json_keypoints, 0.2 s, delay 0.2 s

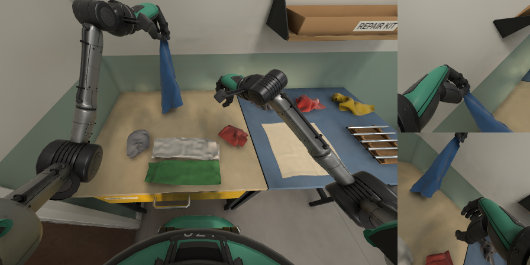R 543 -89 982, 33 11 -94, 89 28 35, 42, tips 14 18 124, 21 75 125, 4 75 125, -13 76 122, -28 77 109. L 670 121 1140, 54 -25 -80, -73 33 -60, 0, tips 15 -47 121, 25 -53 125, 4 -55 125, -13 -49 122, -28 -51 109. Base. Head 0 46. Camera 127 0 1303, 61 0 -79, 0 -100 0
{"right": {"points": [502.5, -102.3, 1094.3, 515.0, -98.2, 971.1, 570.0, -80.8, 992.7], "thumb": [14.5, 18.5, 124.3], "index": [21.1, 75.2, 125.3], "middle": [3.8, 74.9, 125.3], "ring": [-13.0, 75.6, 121.8], "little": [-27.7, 77.2, 109.5]}, "left": {"points": [604.7, 151.3, 1235.6, 662.8, 124.2, 1133.6, 677.4, 117.7, 1145.7], "thumb": [14.9, -46.9, 121.3], "index": [24.6, -52.9, 125.1], "middle": [3.8, -55.4, 125.0], "ring": [-12.7, -49.3, 121.9], "little": [-27.8, -51.0, 109.4]}, "base": [0.0, 0.0, 0.000], "head": [0.000, 0.803]}

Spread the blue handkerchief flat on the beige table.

{"right": {"points": [502.6, -102.4, 1094.2, 515.2, -98.3, 971.1, 570.1, -80.9, 992.6], "thumb": [14.6, 18.2, 124.3], "middle": [3.8, 75.0, 125.2], "ring": [-12.9, 74.9, 121.8], "little": [-27.7, 77.3, 109.5]}, "left": {"points": [601.3, 160.5, 1240.7, 650.3, 120.1, 1138.4, 662.7, 109.9, 1150.3], "thumb": [19.0, -68.1, 110.0], "index": [20.0, -38.0, 117.8], "middle": [4.2, -48.1, 121.2], "ring": [-12.7, -50.1, 121.9]}}
